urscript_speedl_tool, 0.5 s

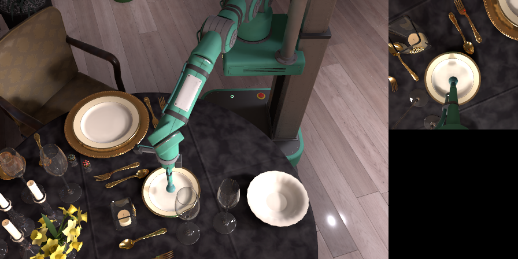R -84 1277 684, 0 100 1, -2 -1 100, 0. Camera 1307, 0 81 59, 100 0 0

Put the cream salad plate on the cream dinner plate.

speedl(in_tool([-0.003, -0.001, 0.047, 0.01, 0.00, 0.00]), a=5)
rq_move(255)
